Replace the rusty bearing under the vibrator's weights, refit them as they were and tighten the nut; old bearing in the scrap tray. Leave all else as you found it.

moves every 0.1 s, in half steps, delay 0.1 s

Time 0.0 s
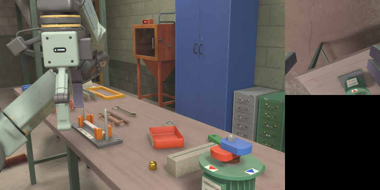C513 R462541371500600500486500599120e457523450

hold
B503502504
B511508513
B521516525
B530523537
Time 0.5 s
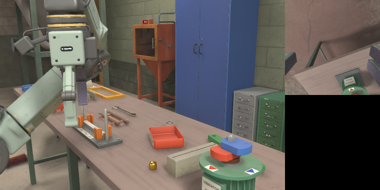C513 R467540380500600500482500598120e459523459

B538530547
B544535554
B547538559
B548539561
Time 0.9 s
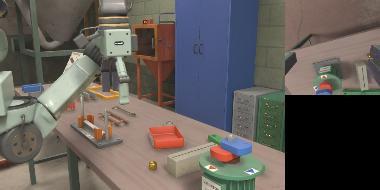C513 R485541419500600500467500594120e465523495

B547538559
B544535554
B539531549
B532525541
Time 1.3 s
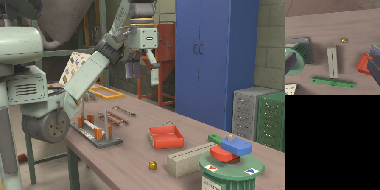C513 R497541462500600500451500587120e464523534

B523518530
B513510517
hold
hold
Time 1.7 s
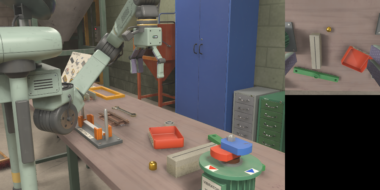C513 R499541478500600499446500584120e462523548

hold
hold
hold
hold
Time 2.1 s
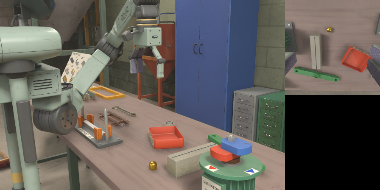C513 R499541477500600500446500584120e462523547

hold
R509500491500504500460
R522500477500512500460
R537500455500522500460
R552500441500528500460
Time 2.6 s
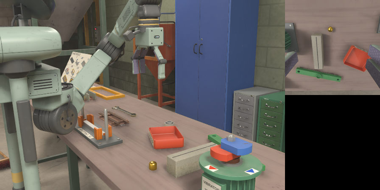C513 R503540474500600500452500588110e468523542

R563500430500534500460
R566502424499538498460e563498428
R568502423499538498462e555496425
R568502423499538498500e553498420
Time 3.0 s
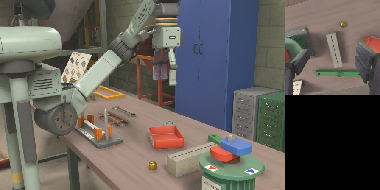C513 R516541458499600500476500597074e482522526

R566506424499536498500e547502418
R566510424498536496500e542506417
R568514423498538496500e539510416
R566520424499538498500e536514415
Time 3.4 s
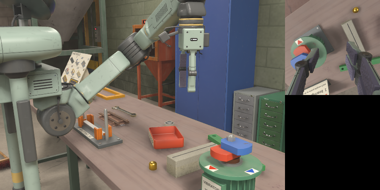C513 R531542442499600500504500600050e491524508

R565530427499538498500
R561540431498536496500
R551554443498534496500
R539564459499532498500
